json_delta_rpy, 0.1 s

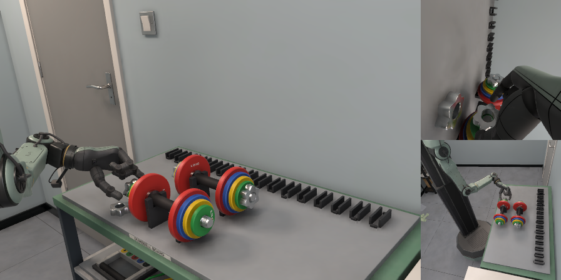R 306 336 87, 58 -66 -49, 79 61 11, 41, tips 20 14 148, 20 98 150, 8 52 87, -13 49 76. Base. Camera 387 -696 554, 13 93 -33, 98 -17 -8

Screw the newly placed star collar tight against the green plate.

{"arm": {"position": {"x": -1.7, "y": -2.3, "z": 3.9}, "rotation": {"roll": -0.8, "pitch": 0.8, "yaw": -0.5}, "grip": 0.35, "middle": {"middle_x": 0.0, "middle_y": 0.2, "middle_z": 1.1}}}
